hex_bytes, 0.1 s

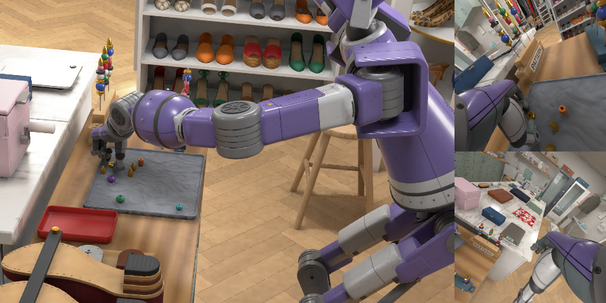R -41 459 1971, 0 100 0, -100 0 7, 96, tips 15 -12 123, 21 106 124, 4 106 125, -13 107 122. L -200 873 1578, -1 100 2, 59 2 -81, 14, tips 17 -27 106, 17 -67 107, 7 -44 74, -10 -40 66. Base. Camera 879, 4 46 89, 100 -9 0

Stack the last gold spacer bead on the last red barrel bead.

8008008008008008000008008008008008008008008008008008008008007FB805800800800DAA800800800800800800800800800800800800800800800
